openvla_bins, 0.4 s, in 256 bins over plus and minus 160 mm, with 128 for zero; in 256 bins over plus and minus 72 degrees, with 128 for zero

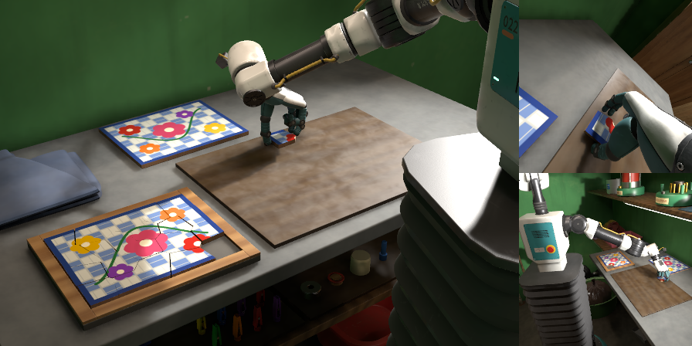R 47 -86 1612, 1 87 50, 76 -33 56, 63, tips 15 8 124, 24 86 125, 7 86 125, -10 40 66, -22 39 59. Base. Camera 1599, -1 -87 -49

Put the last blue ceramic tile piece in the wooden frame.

128 128 128 128 128 128 125 129 132 128 128 124 128 128 124 128 128 128 128 128 128 128 128 128 128
